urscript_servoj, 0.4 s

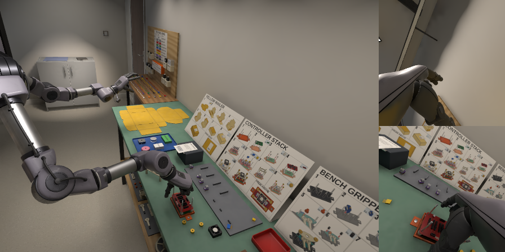R joints -4 42 89 23 -54 38, 461 -566 62, 2 5 -100, 86 -51 -1, 69, tips 15 -10 123, 26 105 125, 5 44 74, -11 40 66, -27 38 59. L joints 43 8 44 159 -29 -167, 817 218 288, 97 4 -23, -23 26 -94, 96, tips 15 12 123, 26 -105 124, 5 -106 125, -16 -106 122, -40 -102 103. Torso joints 538. Base. Camera -76 -1029 727, 69 57 -44, 66 -75 7
servoj([-0.0662, 0.7316, 1.5548, 0.3994, -0.9341, 0.6687]) # right
rq_move(71) # right
set_thumb([0.015, -0.010, 0.123]) # right
set_index([0.026, 0.105, 0.125]) # right
set_middle([0.005, 0.044, 0.074]) # right
set_ring([-0.011, 0.040, 0.066]) # right
set_little([-0.027, 0.038, 0.059]) # right
servoj([0.7518, 0.1440, 0.7655, 2.7694, -0.5016, -2.9079]) # left
rq_move(0) # left
set_thumb([0.015, 0.012, 0.123]) # left
set_index([0.026, -0.105, 0.124]) # left
set_middle([0.005, -0.106, 0.125]) # left
set_ring([-0.016, -0.106, 0.122]) # left
set_little([-0.040, -0.102, 0.103]) # left
set_torso([0.538])
set_base([0.000, 0.000, 0.0000])

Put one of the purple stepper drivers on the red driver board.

servoj([-0.0816, 0.7712, 1.6037, 0.4210, -0.9643, 0.6993]) # right
rq_move(101) # right
set_thumb([0.015, 0.000, 0.124]) # right
set_index([0.025, 0.098, 0.126]) # right
set_ring([-0.011, 0.040, 0.065]) # right
servoj([0.7330, 0.1570, 0.7955, 2.7802, -0.5029, -2.9165]) # left
set_base([0.000, 0.000, -0.0002])
